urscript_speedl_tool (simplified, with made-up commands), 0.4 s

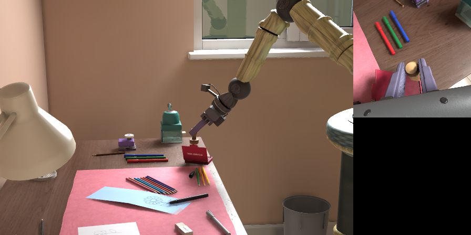R 56 491 1842, -68 71 20, 28 0 96, 23. Camera 593, 0 23 97, 100 1 0

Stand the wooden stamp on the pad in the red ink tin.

speedl(in_tool([-0.079, -0.053, 0.017, 0.16, -0.01, -0.16]), a=5)
rq_move(255)
